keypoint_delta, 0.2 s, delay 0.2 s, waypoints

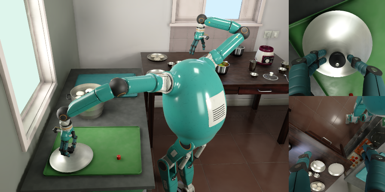R 417 715 1914, 0 100 0, -74 0 -67, 126, tips 0 -75 146, 12 74 147, -12 74 147. L -382 985 1092, 1 100 -1, 34 0 94, 52, tips 0 34 145, 12 -34 146, -12 -34 146. Base. Camera 1046, 1 51 86, 100 -2 0

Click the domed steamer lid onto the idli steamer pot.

R500500500 L500501501494501479507500517t500496500i500504500m500505500 B500500500
